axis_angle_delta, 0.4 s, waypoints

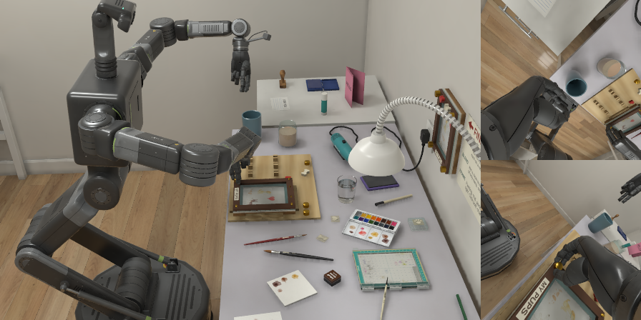R 400 -8 53, 0 -1 -100, -28 96 -1, 12, tips 14 33 124, 24 59 125, 6 61 126, -10 41 57, -22 41 52. L 421 401 201, -9 -88 -47, -5 -46 88, 23, tips 15 -27 124, 24 -66 125, 6 -66 125, -10 -40 66, -21 -39 59. Base. Camera 513 -1607 1117, -5 85 -53, 100 3 -5

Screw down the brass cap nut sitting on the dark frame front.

right position: 0.1 -0.1 0.0; rotation: 0.00 -0.01 -1.00 26.4; gripper: 0.0; thumb: 0.2 1.1 -0.4; index: -0.1 -0.7 -0.2; middle: 0.0 -0.9 -0.3; ring: -0.1 0.2 -0.1; little: 0.0 0.0 0.0
left position: 0.0 0.0 0.0; rotation: 0.82 0.57 -0.05 0.1; gripper: 2.4; thumb: 0.0 0.0 0.0; middle: 0.0 0.0 0.0; little: -0.1 0.0 -0.1
base: 0.0 0.0 0.0
